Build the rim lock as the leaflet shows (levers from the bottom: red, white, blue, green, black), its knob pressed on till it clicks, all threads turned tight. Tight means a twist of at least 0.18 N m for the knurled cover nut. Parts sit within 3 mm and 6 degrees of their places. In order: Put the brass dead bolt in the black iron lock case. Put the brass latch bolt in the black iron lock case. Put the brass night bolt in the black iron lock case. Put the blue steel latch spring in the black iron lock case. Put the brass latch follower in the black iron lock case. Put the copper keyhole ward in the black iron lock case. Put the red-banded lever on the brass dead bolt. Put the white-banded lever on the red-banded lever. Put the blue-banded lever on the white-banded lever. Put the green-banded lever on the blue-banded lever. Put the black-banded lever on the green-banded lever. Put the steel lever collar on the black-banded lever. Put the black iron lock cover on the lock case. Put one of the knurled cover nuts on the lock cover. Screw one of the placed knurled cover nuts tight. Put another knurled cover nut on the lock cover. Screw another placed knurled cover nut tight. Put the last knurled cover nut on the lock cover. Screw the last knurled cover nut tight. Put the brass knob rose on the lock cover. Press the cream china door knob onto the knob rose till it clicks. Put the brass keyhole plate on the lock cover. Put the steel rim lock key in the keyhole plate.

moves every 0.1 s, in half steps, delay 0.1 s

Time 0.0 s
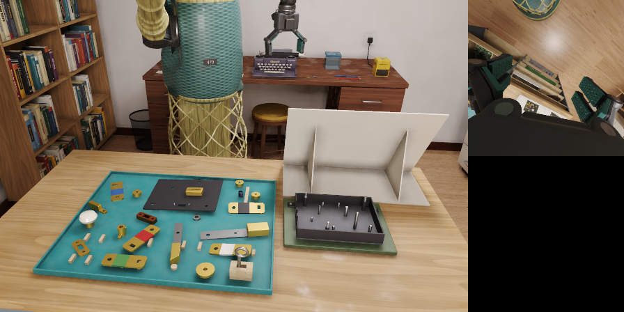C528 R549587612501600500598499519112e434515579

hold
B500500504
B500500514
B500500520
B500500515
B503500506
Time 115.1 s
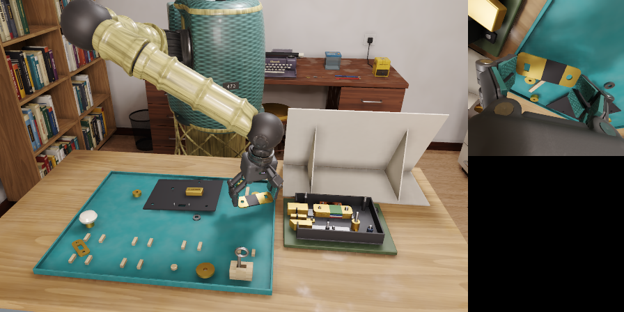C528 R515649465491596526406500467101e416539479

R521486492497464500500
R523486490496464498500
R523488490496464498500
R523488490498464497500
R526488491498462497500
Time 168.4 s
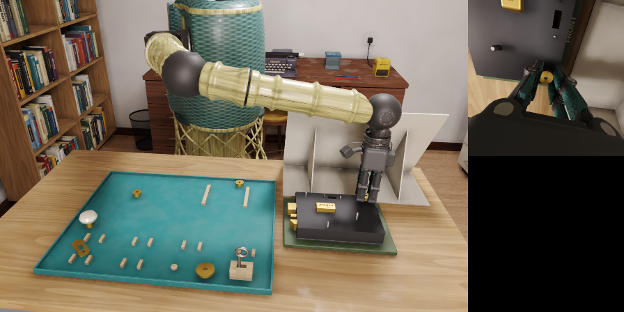C528 R589644459501600500531500595021e471568476

R500498500500592500500
R500498500500598500500
R500498500500598500500
R500498500500598500500
R500498500500598500500
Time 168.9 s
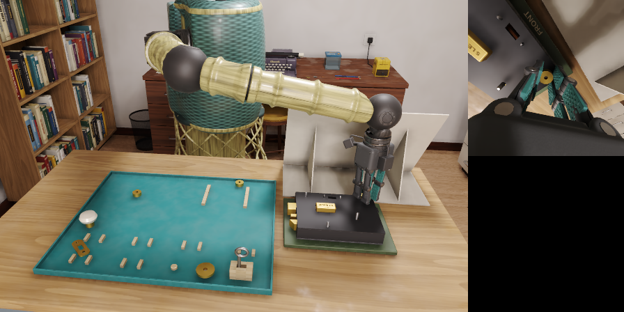C528 R589644459501600500592499539021e472565476

R500498500500600500500
R500500500500598500500
R500500500499596498500
R500500500499598498500
R499500498500600500500
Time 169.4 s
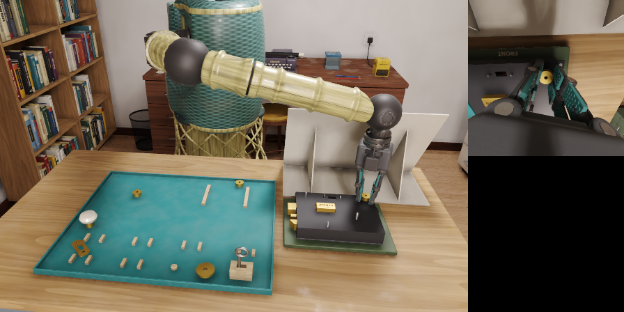C528 R589644459501600500586499449021e473561477

R499500498500602500500
R500500500500604500500
R500500500500604500500
R500500500500604500500
R500500500500604500500
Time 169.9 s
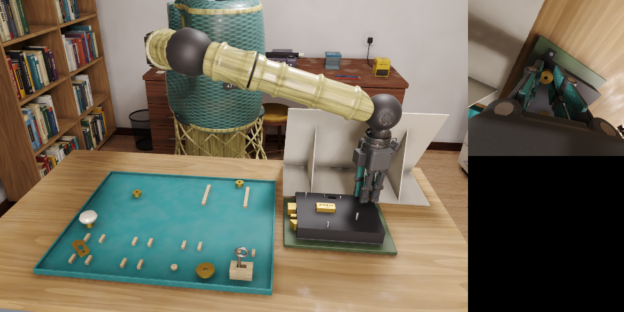C528 R589644459501600500504500400021e474555479

R500500500500604500500
R500500500500604500500e510466513
R500500500500604500500
R500500500500602500500
R500500500500602500500
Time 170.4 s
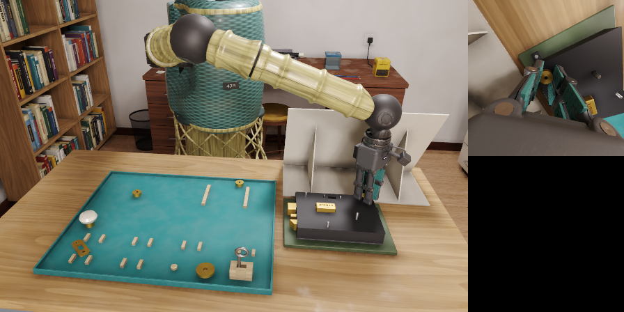C528 R589644459501600500418501442021e477548481

R500500500500602500500
R500500500500604500500
R500500500500604500500
R500500500500604500500
R500500500498604501500
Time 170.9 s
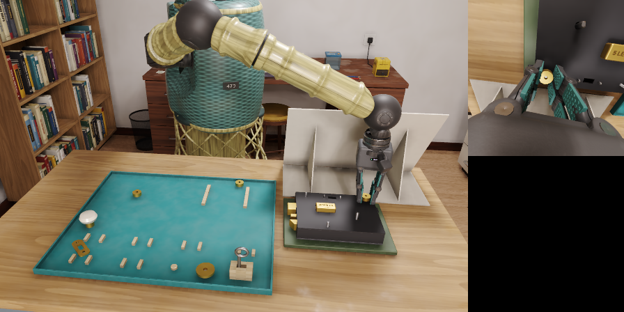C528 R589644459501600500407501537021e481540485

R500500500498602501500e528462527
R500500500500602500500
R500500500500604500500
R500500500501604502500e534464532
R500500500501580502512
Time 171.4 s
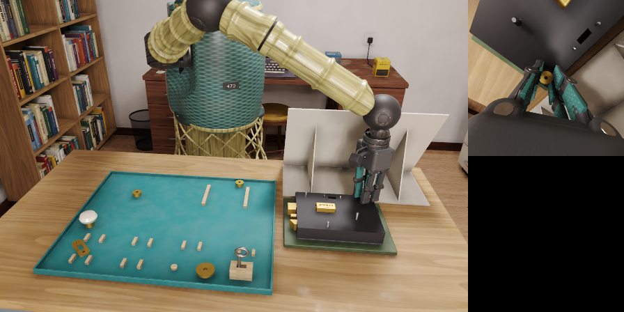C528 R589645459502600500481500598021e487531492

R500500500498538501500
Re510492510
R499498498500500500500
hold
R500498500
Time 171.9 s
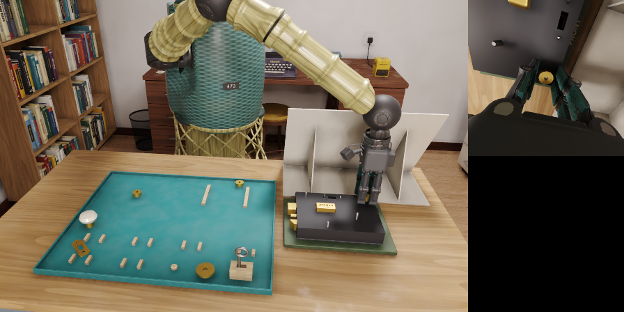C528 R589645459501600500517500598033e491527496

hold
hold
R500500500500454500500
R500500500500408500500
R500502500500394500500
R500500500500394500500
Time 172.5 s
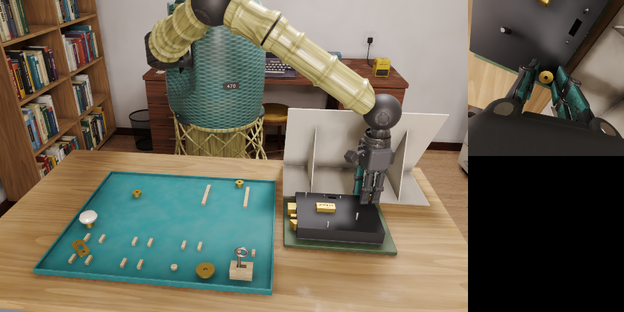C528 R589644459501600500482500598033e488530493

R501500502500394500500
R500500500500396500500
R500502500500396500500
R500500500500394500500e484526485
R501500502500394500500
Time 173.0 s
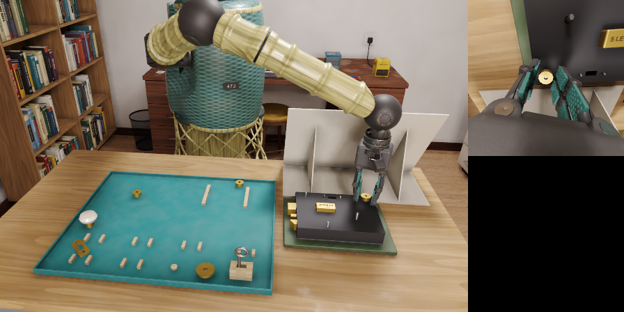C528 R589644459501600500407501536033e481540485

R501500502500394500500
R498500501500396500500
R500500500500398500500
R501500502500400500500
R501500502500400500500
